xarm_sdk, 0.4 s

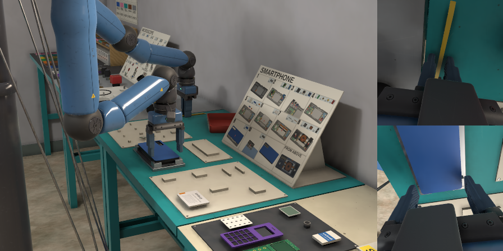R 350 -73 50, 0 0 -100, 100 0 0, 84. L 628 391 8, 0 0 -100, -2 -100 0, 20. Base. Camera -170 -1396 585, 39 87 -31, 91 -41 0
right.set_servo_cartesian([350.3, -72.5, 49.9, -179.8, -0.1, 90.0])
right.set_gripper_position(760)
left.set_servo_cartesian([627.8, 390.6, 8.1, -179.9, 0.2, -1.2])
left.set_gripper_position(181)
base.move(0.0, 0.0, 0.0)

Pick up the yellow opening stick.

right.set_servo_cartesian([350.2, -72.5, 49.9, -179.7, -0.1, 90.0])
left.set_servo_cartesian([627.9, 390.6, 7.7, -179.9, 0.2, -1.2])
left.set_gripper_position(0)
